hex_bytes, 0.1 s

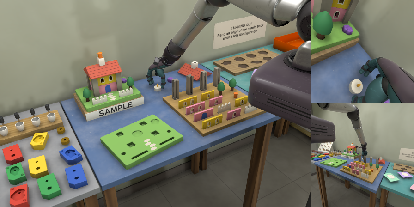R -19 652 1245, 0 100 0, -74 0 68, 56, tips 15 11 124, 24 82 125, 6 82 125, -10 40 66, -21 39 59. Base. Camera 671, -2 52 85, 100 4 0

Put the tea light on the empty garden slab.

80380282780080080069D800800800800800800800800800800800800800800800800800800
